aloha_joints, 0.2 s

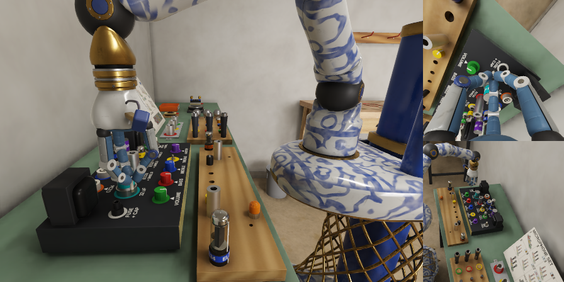R joints -44 45 -32 75 23 68 6, 560 231 139, -2 -1 -100, 100 8 -2, 3, tips 0 -11 147, 8 4 147, -8 5 146. Torso joints 555. Base. Camera 435 577 318, -5 -95 -32, -100 5 1
[-0.762, 0.777, -0.557, 1.301, 0.405, 1.195, 0.101, 0.02, 0.000, -0.011, 0.147, 0.008, 0.004, 0.147, -0.008, 0.005, 0.146, 0.555, 0.000, 0.000, 0.000]

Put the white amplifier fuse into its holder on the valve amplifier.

[-0.699, 0.858, -0.538, 1.166, 0.421, 1.232, 0.095, 0.00, 0.000, -0.008, 0.145, 0.004, 0.003, 0.145, -0.004, 0.003, 0.145, 0.555, 0.000, 0.000, 0.000]
